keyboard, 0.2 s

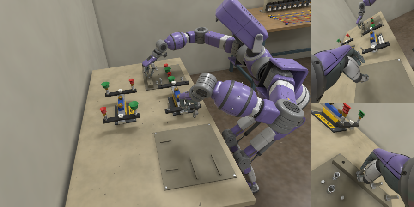R -118 774 1373, -6 100 -2, -95 -7 -31, 10, tips 15 29 124, 16 65 125, 7 43 74, -10 40 66. L 99 629 755, 0 100 0, 50 0 -87, 42, tips 15 -18 124, 24 -75 126, 6 -75 125, -10 -40 66. Base. Camera 825, -6 60 80, 100 9 0

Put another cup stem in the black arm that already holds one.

R> x6 thumb 0 4 0 index 0 -4 0 L> x1
